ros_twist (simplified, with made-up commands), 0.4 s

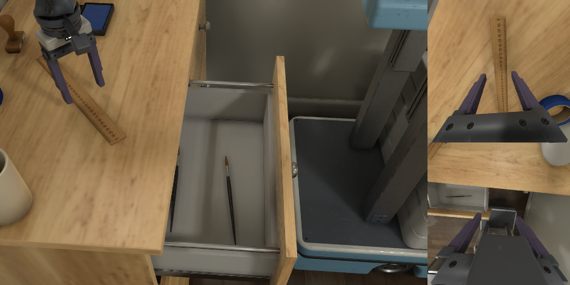R 615 28 1086, 0 0 -100, 0 -100 0, 80. L 855 286 860, -1 0 -100, 70 71 -1, 58. Camera 577 834 1397, 4 -63 -78, -100 -7 1

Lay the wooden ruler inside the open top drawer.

right_twist: {linear: {x: 0.000, y: 0.000, z: 0.000}, angular: {x: 0.00, y: 0.00, z: 0.00}}
right_gripper: {position: 0.080}
left_twist: {linear: {x: 0.004, y: -0.003, z: -0.010}, angular: {x: 0.01, y: 0.00, z: -0.01}}
left_gripper: {position: 0.058}
